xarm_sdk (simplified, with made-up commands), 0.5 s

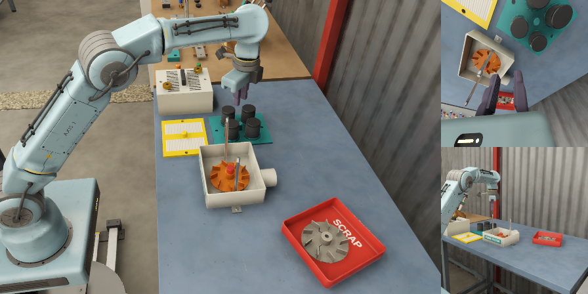R 629 170 189, -1 0 -100, 70 72 0, 25. Base. Camera 437 -581 715, 13 72 -68, 99 -15 3
arm.set_servo_cartesian([628.6, 170.0, 188.8, -179.9, -0.4, 135.8])
arm.set_gripper_position(292)
base.move(0.0, 0.0, 0.0)

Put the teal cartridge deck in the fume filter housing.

arm.set_servo_cartesian([647.3, 255.3, 128.0, -180.0, -0.3, 177.4])
base.move(0.0, -0.1, 0.0)
